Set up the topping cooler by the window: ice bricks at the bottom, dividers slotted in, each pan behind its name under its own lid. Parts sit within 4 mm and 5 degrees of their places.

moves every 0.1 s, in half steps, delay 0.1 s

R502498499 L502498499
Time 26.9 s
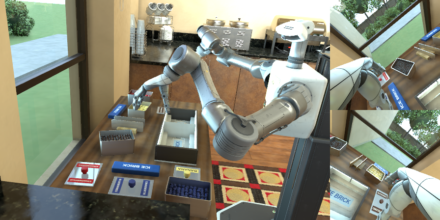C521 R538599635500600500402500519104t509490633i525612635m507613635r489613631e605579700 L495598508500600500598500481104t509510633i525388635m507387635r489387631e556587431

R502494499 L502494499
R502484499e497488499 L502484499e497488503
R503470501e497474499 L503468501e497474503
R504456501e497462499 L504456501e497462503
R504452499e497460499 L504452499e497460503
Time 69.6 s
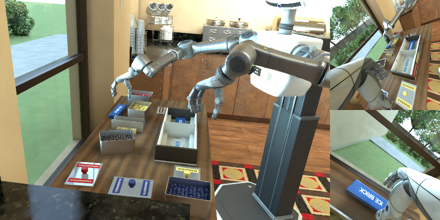C521 R446636649500600500402500518074t511506634i525596636m507596635r489596631e541571700 L542588480500600500570500429057t513486634i525413636m507413635r489412631e643546446

hold
R497514497
R491534491
R484554484
R482564483t500502500m500498500r500498500
R485564486t501505500i500497500m500495500r500495500e490534453
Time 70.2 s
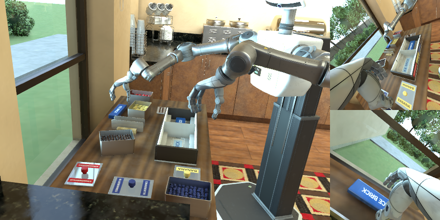C521 R444644647501600500402501518074t511506634i525596636m507596635r489596631e540576695 L542588480500600500570500429057t513486634i525413636m507413635r489412631e643546446

R491556492m500495500r500495500
R497540497t501504500i500497500m500495500r500495500
R503528501t501504500i500496500m500495500r500495500
R503516501t501504500m500495500r500495500
Rt501504500i500496500m500495500r500495500
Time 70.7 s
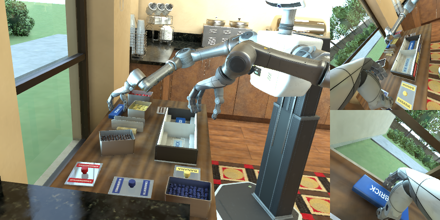C521 R442658644500600500402500518062t512512634i525592636m507589635r489589631e539583688 L542588480500600500570500429057t513486634i525413636m507413635r489412631e644546446

Rt501504500i500496500m500495500r500495500
Rt501504500i500495500m500495500r500495500
Rt501504500i500495500m500500499r500495500
Rt500499500i500495500m500501500r500501500
Ri500494500
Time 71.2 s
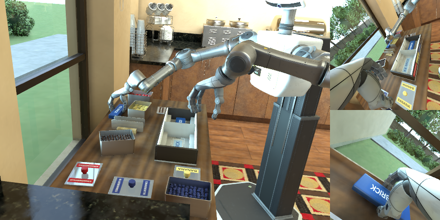C521 R441658644500600500402500518053t513516634i525586636m507583636r489583631e539584687 L542588480500600500570500429057t513486634i525413636m507413635r489412631e644546446

Rt500501500i500499500r500499500
Rt501519497i499491498m500495499
Rt503537491i499483496m500490497r500495499
Rt505546485i498475493m500487496r500493499
Rt504544486
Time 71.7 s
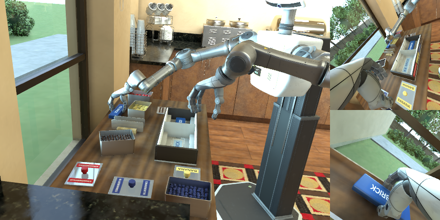C521 R441659644500600500402500518048t513518634i525582635m507583635r489583631e539584687 L542588480500600500570500429057t513486634i525413636m507413635r489412631e644546446

Rt505545485i498473493m499486497
Rt505545485r500493499
Rt505545485
R503494501t505545484
R503480501t505545484r500493499
R503460501t505546484
R503434501t505545484
R504414501t504545484
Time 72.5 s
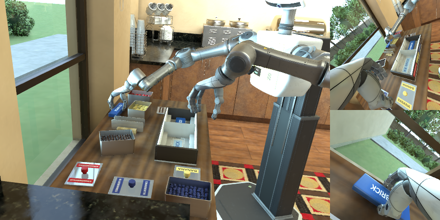C521 R441655644500600500402500518048t513518634i525582635m506582635r488582631e539582689 L542588480500600500570500429057t513486634i525413636m507413635r489412631e644546446

R505406496t504545484e490450514
R514412485t504545484e491454509
R537440458500498500500t504545484e496472506
R558470434t504545484
R567486423499498498500t504545484
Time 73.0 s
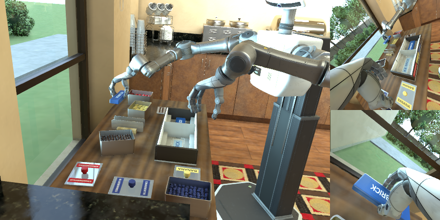C521 R445634640499600500401499517048t513518634i525582635m506582635r488582631e538571695 L542588480500600500570500429057t513486634i525413636m507413635r489412631e644545446

R568490420t504545484
R569492418499498498500t504545484e490510472
R569494418t504545484e489510466
R568494420t504545484e487510462
R569492418500498500500t504545484e487512456
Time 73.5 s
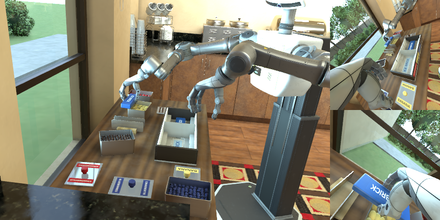C521 R463632618500600500401500516048t513518634i525582635m506582635r488582631e537573690 L542588480500600500570500429057t513486634i525413636m507413635r489412631e644546446

R569490418t504545484e488514451
R568492420499498498500t504545484e489516447
R568494420t504545484e489516442
R568494420501498497500t504545484e490514438
R569496422t504545484e490514434
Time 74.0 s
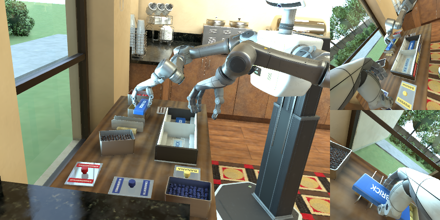C521 R480630598500600500401500515048t513518634i525582635m506582635r488582631e534577678 L542588480500600500570500429057t513486634i525413636m507413635r489412631e644545446

R569496422500498500500t504545484e494516432
R567496423t504545484e497516429
R569498422499498498500t504545484e500514424
R569498422t503545484e503514421
R568496420500498500500t503545484e506514418
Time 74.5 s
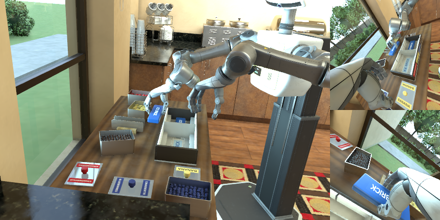C521 R500630573500600500401500513048t513518634i525582635m506582635r488582631e533581659 L542588480500600500570500429057t513486634i525413636m507413635r489412631e643545446

R568496420500498500500t503545484e510512417
R567498423500498500500t503545484e513510418
R563500428500498500500t503545484e518510420
R559504436t503545484e520510428
R543506452t503545484e516504446
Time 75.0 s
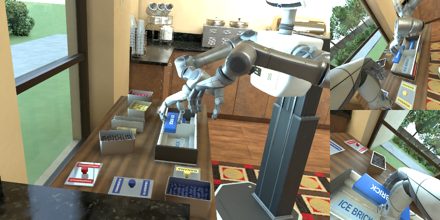C521 R518630551500600501401500512048t513518634i525582635m506582635r488582631e536585637 L542588480500600500570500429057t513486634i525413636m507413635r489412631e643546446

R528504470t503545484e506492466
R515500487497498499500t503545484e496480482
R506498498t503545484e494480494
Rt503545484e497488497
R501496504500500500500t503545484
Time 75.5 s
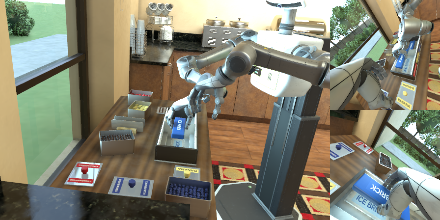C521 R525632543501600500401501511048t513518634i525582635m506582635r488582631e537583629 L542588480500600500570500429057t513486634i525413636m507413635r489412631e643546446

Rt503545484
Rt503545484
Rt503545484m500486496r501492498
Rt503545484
R501496504t503545484
Rt503545484r500493499
R501496504t503545484
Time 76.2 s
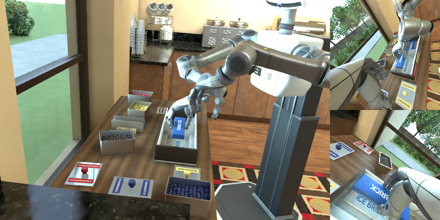C521 R525632543501600500401501511048t513518634i525582635m507582635r489582631e537582629 L542588480500600500570500429057t513486634i525413636m507413635r489412631e643546446

Rt503545484
Rt503545484
Rt503545484
R501504504t503545484
R501520504501500502500t503545484
R503540503t503545484
R503558501t503545484
